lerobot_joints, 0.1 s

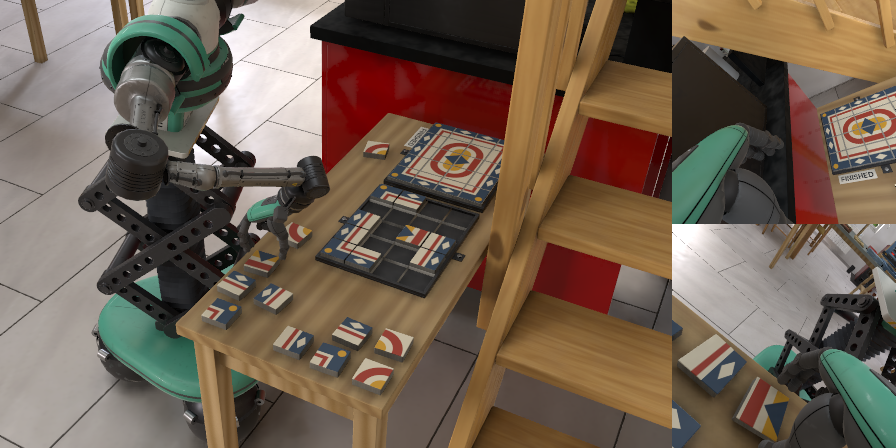R joints 64 82 -74 114 105 -100 -132, 293 -343 44, 0 0 -100, -96 27 0, 62, tips 15 8 124, 24 85 125, 6 85 126, -10 41 65, -21 39 60. L joints 85 61 -33 114 72 -107 39, 478 275 383, 0 0 -100, -100 0 0, 96, tips 15 12 123, 21 -106 124, 4 -106 125, -13 -107 122, -28 -104 102. Torso joints 210. Camera 625 -1619 1081, -12 79 -60, 99 15 1
{"right_j1.pos": 63.8, "right_j2.pos": 81.9, "right_j3.pos": -73.7, "right_j4.pos": 114.5, "right_j5.pos": 104.7, "right_j6.pos": -99.6, "right_j7.pos": -132.5, "right_grip.pos": 64, "right_thumb_x.pos": 15.0, "right_thumb_y.pos": 8.3, "right_thumb_z.pos": 124.4, "right_index_x.pos": 23.8, "right_index_y.pos": 85.0, "right_index_z.pos": 125.4, "right_middle_x.pos": 6.1, "right_middle_y.pos": 85.3, "right_middle_z.pos": 125.7, "right_ring_x.pos": -10.2, "right_ring_y.pos": 40.6, "right_ring_z.pos": 64.6, "right_little_x.pos": -21.2, "right_little_y.pos": 39.0, "right_little_z.pos": 59.8, "left_j1.pos": 84.7, "left_j2.pos": 60.7, "left_j3.pos": -33.0, "left_j4.pos": 114.3, "left_j5.pos": 72.4, "left_j6.pos": -106.9, "left_j7.pos": 39.1, "left_grip.pos": 100, "left_thumb_x.pos": 15.1, "left_thumb_y.pos": 12.0, "left_thumb_z.pos": 123.1, "left_index_x.pos": 21.1, "left_index_y.pos": -105.7, "left_index_z.pos": 124.2, "left_middle_x.pos": 4.0, "left_middle_y.pos": -106.2, "left_middle_z.pos": 125.3, "left_ring_x.pos": -12.5, "left_ring_y.pos": -106.9, "left_ring_z.pos": 121.5, "left_little_x.pos": -28.1, "left_little_y.pos": -104.4, "left_little_z.pos": 102.2, "t1.pos": 210.3}

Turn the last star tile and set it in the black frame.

{"right_j1.pos": 62.9, "right_j2.pos": 83.3, "right_j3.pos": -74.1, "right_j4.pos": 115.0, "right_j5.pos": 104.5, "right_j6.pos": -98.9, "right_j7.pos": -133.5, "right_grip.pos": 65, "right_thumb_x.pos": 15.0, "right_thumb_y.pos": 8.6, "right_thumb_z.pos": 124.4, "right_index_x.pos": 23.7, "right_index_y.pos": 85.6, "right_index_z.pos": 125.4, "right_middle_x.pos": 6.0, "right_middle_y.pos": 85.5, "right_middle_z.pos": 125.7, "right_ring_x.pos": -10.3, "right_ring_y.pos": 40.6, "right_ring_z.pos": 65.4, "right_little_x.pos": -20.8, "right_little_y.pos": 39.1, "right_little_z.pos": 59.8, "left_j1.pos": 84.7, "left_j2.pos": 60.7, "left_j3.pos": -33.0, "left_j4.pos": 114.3, "left_j5.pos": 72.4, "left_j6.pos": -106.9, "left_j7.pos": 39.1, "left_grip.pos": 100, "left_thumb_x.pos": 15.1, "left_thumb_y.pos": 12.0, "left_thumb_z.pos": 123.1, "left_index_x.pos": 21.1, "left_index_y.pos": -105.7, "left_index_z.pos": 124.2, "left_middle_x.pos": 4.0, "left_middle_y.pos": -106.2, "left_middle_z.pos": 125.3, "left_ring_x.pos": -12.5, "left_ring_y.pos": -106.9, "left_ring_z.pos": 121.5, "left_little_x.pos": -28.1, "left_little_y.pos": -104.4, "left_little_z.pos": 102.2, "t1.pos": 210.3}
